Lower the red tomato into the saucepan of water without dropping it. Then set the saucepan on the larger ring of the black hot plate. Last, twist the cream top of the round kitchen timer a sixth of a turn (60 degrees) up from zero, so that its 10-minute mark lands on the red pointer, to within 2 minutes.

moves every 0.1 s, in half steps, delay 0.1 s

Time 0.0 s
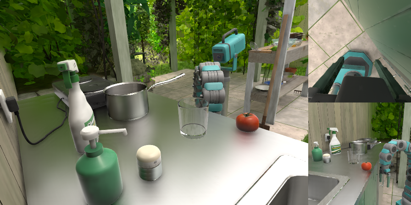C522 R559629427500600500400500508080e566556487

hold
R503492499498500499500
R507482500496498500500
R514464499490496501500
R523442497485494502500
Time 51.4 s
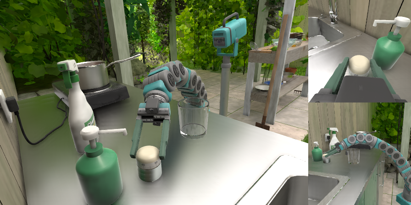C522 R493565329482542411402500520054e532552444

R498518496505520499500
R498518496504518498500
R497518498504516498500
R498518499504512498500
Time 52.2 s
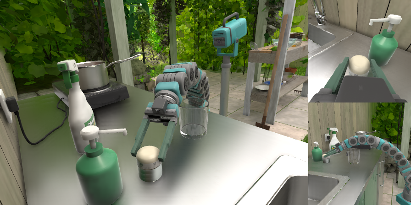C522 R493565329467542416407500537054e541551442

R500506500
R499502502504500498522
hold
R501502503
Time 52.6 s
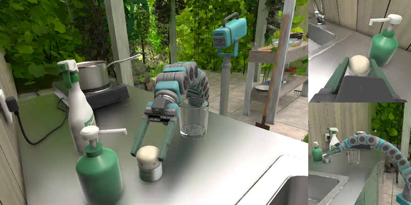C522 R493565329467543416407500537054e541551442

hold
hold
hold
hold
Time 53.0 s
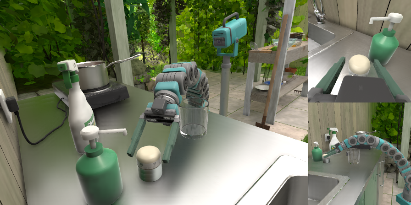C522 R493565329467544416407500537076e541551442

hold
hold
R502492508500496500500
R504486516500490500500
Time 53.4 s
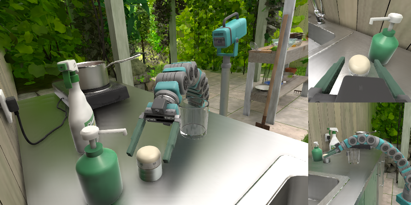C522 R493565329467544416407500536076e541551442

R506476529500484500500
R508468540500478500500
R510458548503476499500
R507452554503478499500
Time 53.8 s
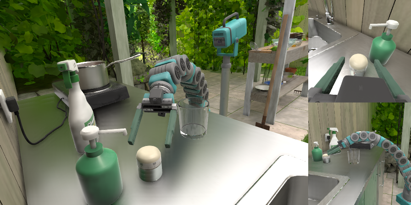C522 R495559336479544413403500524076e538548448

R504446551503482499500
R503448549505486499500
R502464534505490499500
R501478522503494499500
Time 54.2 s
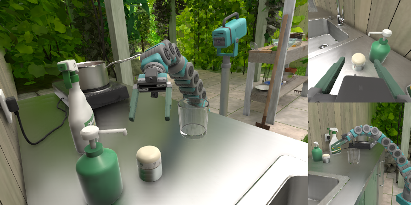C522 R496548347490546412401500512076e531545455

R501490510
hold
hold
hold
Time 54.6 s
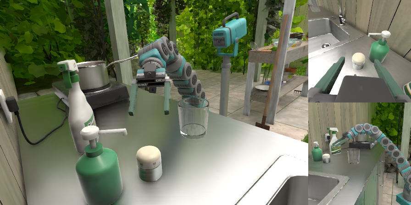C522 R496547348491547412400500510076e529545455

R501498503
hold
hold
hold
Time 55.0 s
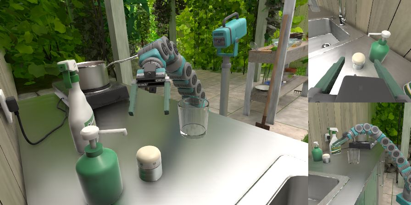C522 R496547348491547412400500510076e529545455

hold
hold
hold
hold
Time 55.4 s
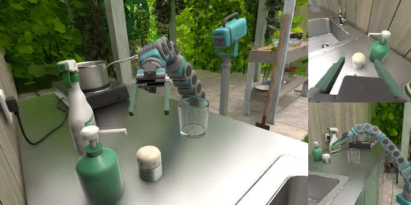C522 R496547348491547412400500510076e529545455

hold
hold
hold
hold
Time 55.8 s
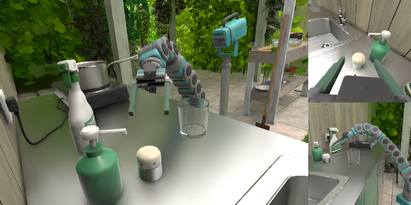C522 R496547348491547412400500510076e529545455

done
